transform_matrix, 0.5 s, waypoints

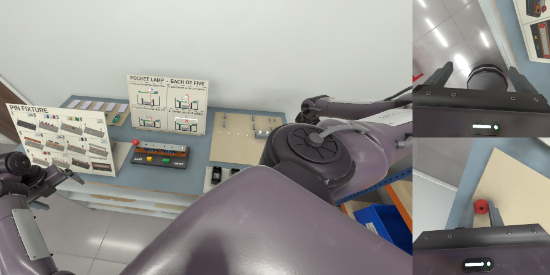R 82 -653 24, 0 0 -100, 45 89 0, 27. L 621 128 106, 0 0 -100, 0 -100 0, 110. Base. Head -49 52. Camera 103 -61 682, 40 -47 -79, -76 -65 0
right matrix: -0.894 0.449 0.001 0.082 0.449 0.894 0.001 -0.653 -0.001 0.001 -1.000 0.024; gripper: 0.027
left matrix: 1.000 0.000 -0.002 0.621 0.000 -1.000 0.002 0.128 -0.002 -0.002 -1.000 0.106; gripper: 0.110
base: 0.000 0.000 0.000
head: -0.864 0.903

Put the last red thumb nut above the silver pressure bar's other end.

right matrix: -0.905 0.425 0.002 0.096 0.425 0.905 0.001 -0.640 -0.002 0.002 -1.000 0.049; gripper: 0.000
left matrix: 1.000 0.000 -0.001 0.621 0.000 -1.000 0.001 0.128 -0.001 -0.001 -1.000 0.107
